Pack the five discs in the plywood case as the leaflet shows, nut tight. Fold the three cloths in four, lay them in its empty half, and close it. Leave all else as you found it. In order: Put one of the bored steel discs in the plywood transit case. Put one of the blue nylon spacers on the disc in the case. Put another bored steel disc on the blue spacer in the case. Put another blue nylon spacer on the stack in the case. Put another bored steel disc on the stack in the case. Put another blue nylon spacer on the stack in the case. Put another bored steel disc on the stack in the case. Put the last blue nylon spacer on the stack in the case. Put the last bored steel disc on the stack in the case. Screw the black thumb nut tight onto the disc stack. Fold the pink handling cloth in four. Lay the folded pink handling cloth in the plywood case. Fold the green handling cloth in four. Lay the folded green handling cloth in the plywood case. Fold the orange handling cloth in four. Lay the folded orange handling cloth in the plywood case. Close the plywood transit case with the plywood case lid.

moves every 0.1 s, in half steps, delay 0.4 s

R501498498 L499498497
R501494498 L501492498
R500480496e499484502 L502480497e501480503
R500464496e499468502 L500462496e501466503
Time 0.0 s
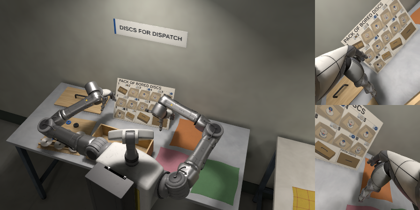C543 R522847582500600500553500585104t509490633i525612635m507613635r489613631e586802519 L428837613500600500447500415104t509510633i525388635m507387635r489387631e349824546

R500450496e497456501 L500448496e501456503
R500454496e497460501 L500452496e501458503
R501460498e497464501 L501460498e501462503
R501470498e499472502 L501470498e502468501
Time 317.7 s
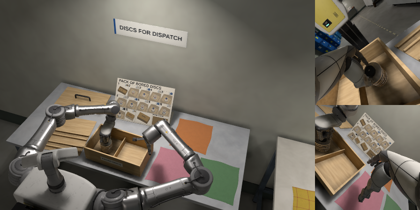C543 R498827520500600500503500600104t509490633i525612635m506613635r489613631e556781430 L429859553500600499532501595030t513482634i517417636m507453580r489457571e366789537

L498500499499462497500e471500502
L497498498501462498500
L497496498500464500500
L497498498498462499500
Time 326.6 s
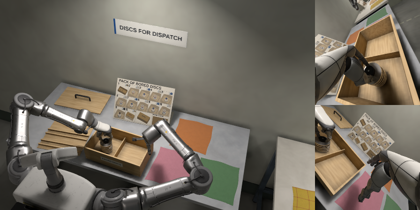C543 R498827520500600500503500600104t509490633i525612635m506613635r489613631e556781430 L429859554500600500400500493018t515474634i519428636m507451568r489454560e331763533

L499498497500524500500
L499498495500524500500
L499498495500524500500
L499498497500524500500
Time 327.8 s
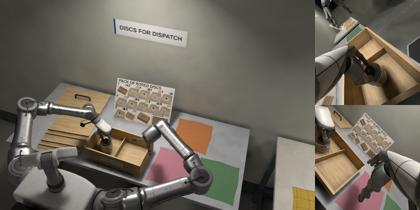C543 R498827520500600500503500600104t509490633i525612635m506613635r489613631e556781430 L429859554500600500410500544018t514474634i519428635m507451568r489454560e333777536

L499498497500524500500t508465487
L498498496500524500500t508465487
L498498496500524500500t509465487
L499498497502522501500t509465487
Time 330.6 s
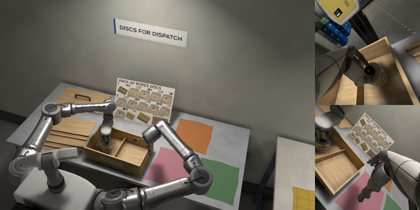C543 R498827520500600500503500600104t509490633i525612635m506613635r489613631e556781430 L429859553500600500513500599018t515474634i519428636m507451568r489454560e364787537

Lt512465487
L498498499500500500500t512465487
Lt512465487
Lt512465487
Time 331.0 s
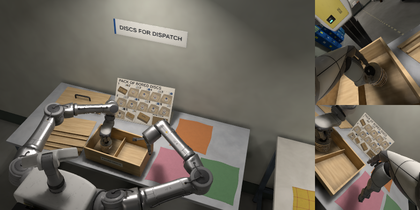C543 R498827520500600500503500600104t509490633i525612635m506613635r489613631e556781430 L429859553500600500525500597018t515474634i519428636m507451568r489454560e366787537

Lt510473492i502527490
Lt504491498i500509498
Lt500501500i501500500
Li501500500
Lt500501500i501500500
Li500500499
Lt500502500i500498500
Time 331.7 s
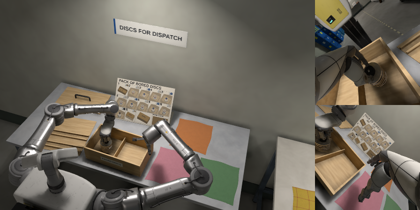C543 R498827520500600500503500600104t509490633i525612635m506613635r489613631e556781430 L429859553500600500525500597019t514474634i518427636m507451568r489454560e366787537

Lt499506500i499494500m500501504r500501503
Lt499507500i498491500m500501506r500502506
Lt500504500i498494500m499500506r500502508
Li498498500m499500507r500501506
L497498498t500499500i499501500m500501506r500501505
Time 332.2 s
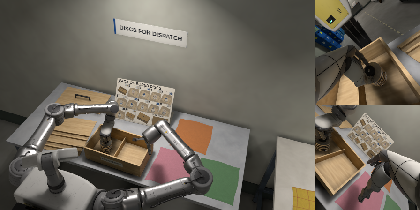C543 R498827520500600500503500600104t509490633i525612635m506613635r489613631e556782430 L429859553500600500525500597025t514478634i519422636m507452569r489454561e366787537

hold
Lm500500502
hold
hold
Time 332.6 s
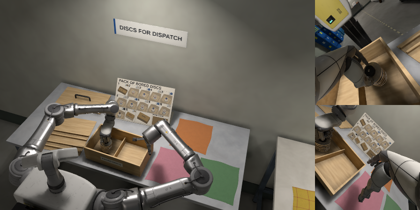C543 R498827520500600500503500600104t509490633i525612635m506613635r489613631e556781430 L429859553500600500525500597031t513482634i516417636m507453578r489456569e366787537

L497498498500498500500
L497498498500484500500
L497498498501470498500
L497498498501462498500
L497498498501460498500e473500503
L497498498500462500500
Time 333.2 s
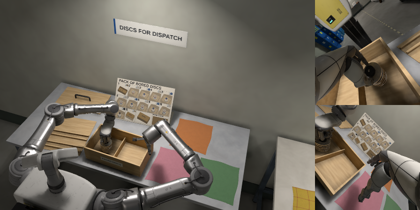C543 R498827520500600500503500600104t509490633i525612635m506613635r489613631e556781430 L429859553499600500523500597030t513481634i516417636m507453580r489457571e365787537

L497498498498462499500
L498498499499462497500
L498498499501462498500e467494502
L497498498501460498500
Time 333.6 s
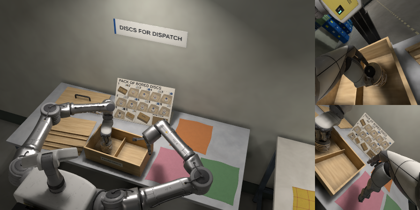C543 R498827520500600500503500600104t509490633i525612635m506613635r489613631e556781430 L429859553499600501496499600030t513481634i516417636m507453580r489457571e358786538

L497498498499460497500
L497498498499462497500
L498498499500462500500
L498498499500462500500
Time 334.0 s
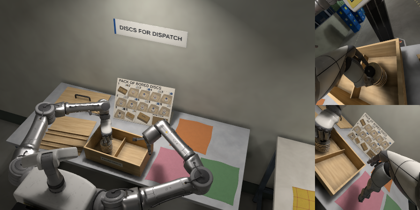C543 R498827520500600500503500600104t509490633i525612635m506613635r489613631e556781430 L429859553499600501468499595030t513481634i516417636m507453580r489457571e351785538

L498498499501462498500e471486497
L497498498501462498500
L497498498499462497500
L498498499499462497500
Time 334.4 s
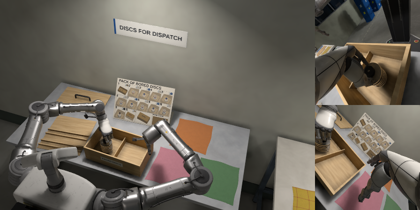C543 R498827520500600500503500600104t509490633i525612635m506613635r489613631e556781430 L429859553499600500442499582030t513481634i516417636m507453580r489457571e343784537

L498498499501462498500e475482495
L498498499501462498500
L498498499501462498500
L498498496500462500500e491468495
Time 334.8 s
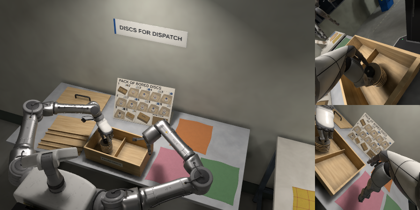C543 R498827520500600500503500600104t509490633i525612635m506613635r489613631e556781430 L429859553500600500422500562030t513481634i516417636m507453580r489457571e336781536

L499496497500462500500
L498498499501460498500
L498498499503460499500
L498498499502462501500
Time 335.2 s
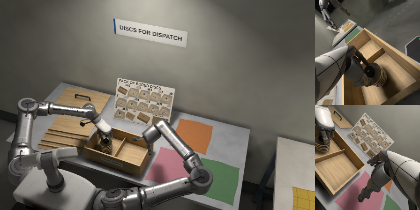C543 R498827520500600500503500600104t509490633i525612635m506613635r489613631e556781430 L429859554500600500408500538030t513481634i516417636m507453580r489457571e332774535

L498498499500462500500
L499500497501462498500
L499500495501462498500
L497502494501462498500
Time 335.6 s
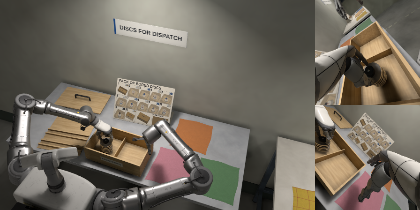C543 R498827520500600500503500600104t509490633i525612635m506613635r489613631e556781430 L429859554500600500400500510030t513481634i516417636m507453580r489457571e332764533

L496500500501460498500
L497498501501460498500
L500498500501460498500
L500500500501462498500
